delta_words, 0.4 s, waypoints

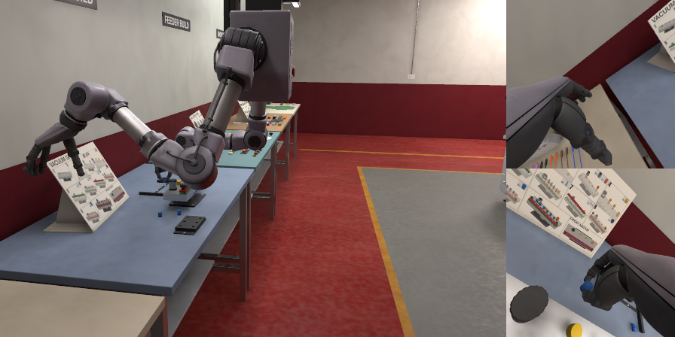R -393 504 1830, -1 100 1, -98 -1 17, 4, tips 14 33 123, 22 60 125, 5 44 64, -12 41 56, -27 39 52. L -506 279 1074, 0 100 0, 99 0 -12, 96, tips 15 12 123, 26 -105 124, 5 -106 125, -16 -106 122, -40 -102 103. Base. Camera 615, 0 24 97, 100 -1 0

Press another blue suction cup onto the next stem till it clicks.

R right 92 up 51 near 2 tipaway 0 close 4t503512496i499487495m500501499r500500500l500501499 L right 0 tipaway 0i500500500m500500500 B500500500
